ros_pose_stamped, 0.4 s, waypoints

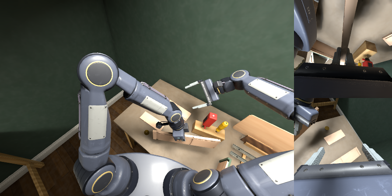R 471 -166 1109, -2 75 -66, 79 42 45, 110. L 282 -146 989, -10 -44 -89, 99 -2 -10, 12. Base. Camera 48 11 1582, 62 11 -78, 17 -99 0
right_pose: {position: {x: 0.4715, y: -0.1665, z: 1.1093}, orientation: {x: -0.398, y: -0.819, z: -0.366, w: 0.191}}
right_gripper: {position: 0.1099}
left_pose: {position: {x: 0.2823, y: -0.1460, z: 0.9891}, orientation: {x: 0.687, y: 0.688, z: -0.196, w: 0.124}}
left_gripper: {position: 0.0119}
base: {forward: 0.0000, left: 0.0000, turn_left: 0.000}

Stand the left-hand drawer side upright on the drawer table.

right_pose: {position: {x: 0.4553, y: -0.2067, z: 1.1130}, orientation: {x: -0.209, y: -0.896, z: -0.375, w: 0.115}}
right_gripper: {position: 0.1100}
left_pose: {position: {x: 0.2721, y: -0.2194, z: 0.9803}, orientation: {x: 0.817, y: 0.542, z: -0.171, w: 0.099}}
left_gripper: {position: 0.0000}
base: {forward: 0.0001, left: 0.0000, turn_left: 0.000}
